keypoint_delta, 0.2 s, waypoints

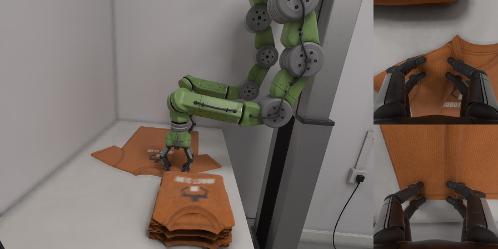R 14 418 1143, 0 100 0, -100 0 6, 43, tips 18 -31 147, 18 28 146, -18 30 146, -18 -30 146. L -10 419 736, 0 100 0, -100 0 6, 42, tips 18 30 146, 18 -27 146, -18 -29 146, -18 29 146. Base. Camera 435, 2 32 95, 100 -7 0

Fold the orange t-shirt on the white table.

R500502500491500500510500499t500506499i500492499m500492499r500508499 L500502500509500499492500500t500495499i500507498m500507499r500493499
